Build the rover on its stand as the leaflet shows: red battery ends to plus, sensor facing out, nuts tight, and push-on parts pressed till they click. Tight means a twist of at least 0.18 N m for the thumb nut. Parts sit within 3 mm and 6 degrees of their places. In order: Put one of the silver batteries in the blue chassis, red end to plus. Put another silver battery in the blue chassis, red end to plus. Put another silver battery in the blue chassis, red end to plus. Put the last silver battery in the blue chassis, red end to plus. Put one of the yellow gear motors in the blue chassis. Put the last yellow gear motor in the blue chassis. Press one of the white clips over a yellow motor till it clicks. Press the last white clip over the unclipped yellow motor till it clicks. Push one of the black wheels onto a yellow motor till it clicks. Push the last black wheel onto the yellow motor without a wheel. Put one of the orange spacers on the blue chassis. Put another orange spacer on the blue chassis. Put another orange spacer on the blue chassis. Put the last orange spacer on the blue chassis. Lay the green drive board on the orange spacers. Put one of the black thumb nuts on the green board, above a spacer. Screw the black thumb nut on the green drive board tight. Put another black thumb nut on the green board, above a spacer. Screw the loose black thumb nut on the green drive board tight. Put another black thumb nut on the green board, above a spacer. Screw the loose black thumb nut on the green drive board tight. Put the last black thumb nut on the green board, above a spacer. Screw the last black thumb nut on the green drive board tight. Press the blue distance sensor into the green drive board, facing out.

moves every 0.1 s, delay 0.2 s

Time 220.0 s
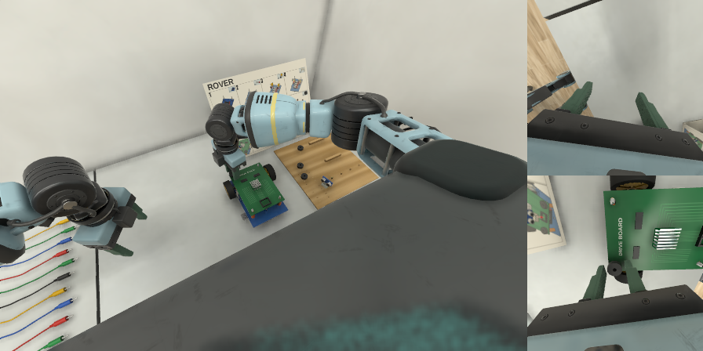C554 R477632348499600500571500429033e551564330 L425617289499600501502499600078e377551230

R500499500501444500500
R501500500500444499500
R500500501500444499500e498494501
R500500500500443500500
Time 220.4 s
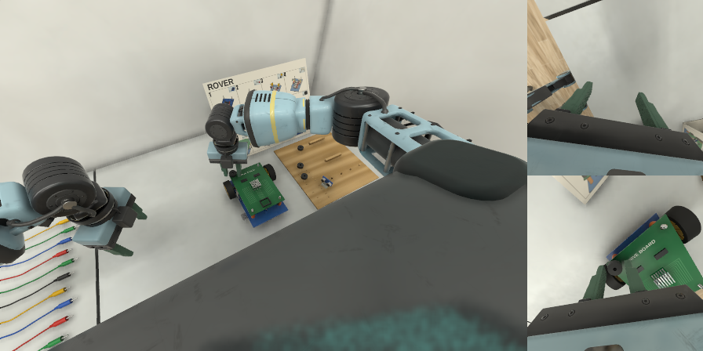C554 R477632348500600500600500507033e551562331 L425617289499600501502499600078e377550230

R500500500500443500500
R501500500500448500500
R500500500500467500500
hold
